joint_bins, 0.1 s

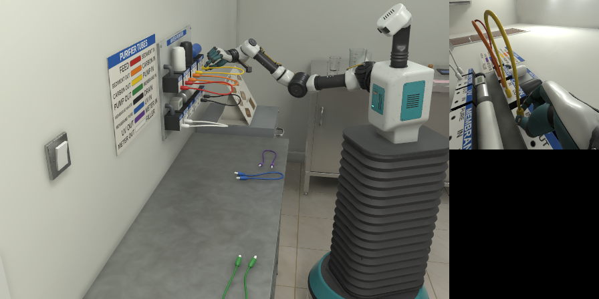R joints 63 46 65 96 -60 -78, 686 -468 1191, 88 13 -46, 28 65 71, 1, tips 17 36 123, 16 59 124, 6 45 63, -10 43 56, -22 41 51. Torso joints 296. Base. Camera 1102 1525 1668, -22 -89 -40, -97 24 0

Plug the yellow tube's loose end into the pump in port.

130 128 124 132 126 121 0 128 128 128 128 128 128 128 128 128 128 128 128 128 128 128 128 128 128 128
